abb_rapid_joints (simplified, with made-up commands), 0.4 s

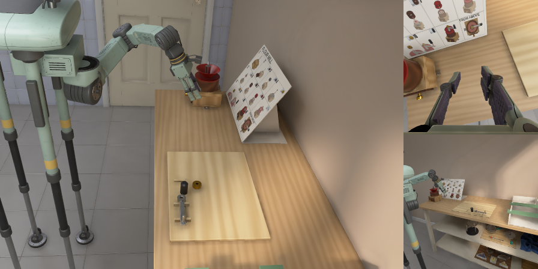R joints -71 102 58 129 86 91 -45, 656 14 1023, 49 -2 -87, -26 -96 -12, 43. Torso joints 614. Base. Camera 487 -1272 1710, 13 81 -57, 99 -10 8
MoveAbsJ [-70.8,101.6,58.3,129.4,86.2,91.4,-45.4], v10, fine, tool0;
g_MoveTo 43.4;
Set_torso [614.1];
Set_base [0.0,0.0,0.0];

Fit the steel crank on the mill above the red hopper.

MoveAbsJ [-58.1,104.4,61.4,132.1,87.0,88.9,-45.6], v300, fine, tool0;
g_MoveTo 34.2;
Set_base [0.0,-0.2,0.0];
